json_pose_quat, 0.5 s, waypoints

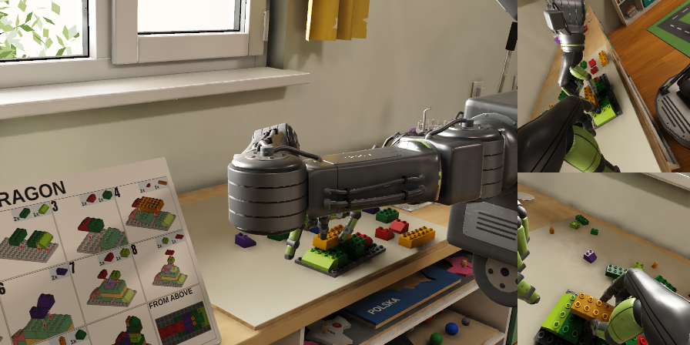R 387 55 61, -1 34 -94, 99 10 2, 16, tips 15 24 124, 15 66 125, 6 45 63, -10 43 56, -22 42 51. L 330 201 93, 1 0 -100, -18 98 0, 72, tips 15 12 123, 15 -105 124, 7 -44 74, -10 -40 66, -22 -39 60. Base. Camera -398 1085 558, 67 -69 -28, -70 -71 6
{"right": {"position": [0.387, 0.055, 0.061], "rotation": [0.119, -0.658, -0.733, -0.122], "gripper": 0.016, "thumb": [0.015, 0.024, 0.124], "index": [0.015, 0.066, 0.125], "middle": [0.006, 0.045, 0.063], "ring": [-0.010, 0.043, 0.056], "little": [-0.022, 0.042, 0.051]}, "left": {"position": [0.330, 0.201, 0.093], "rotation": [0.004, -0.091, 0.996, 0.000], "gripper": 0.072, "thumb": [0.015, 0.012, 0.123], "index": [0.015, -0.105, 0.124], "middle": [0.007, -0.044, 0.074], "ring": [-0.010, -0.040, 0.066], "little": [-0.022, -0.039, 0.060]}, "base": [0.000, 0.000, 0.000]}

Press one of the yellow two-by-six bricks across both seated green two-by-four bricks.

{"right": {"position": [0.388, 0.056, 0.060], "rotation": [0.116, -0.668, -0.726, -0.115], "gripper": 0.001, "thumb": [0.016, 0.036, 0.121], "index": [0.017, 0.054, 0.122]}, "left": {"thumb": [0.015, 0.013, 0.123], "middle": [0.006, -0.044, 0.073], "ring": [-0.010, -0.040, 0.065], "little": [-0.021, -0.039, 0.060]}}
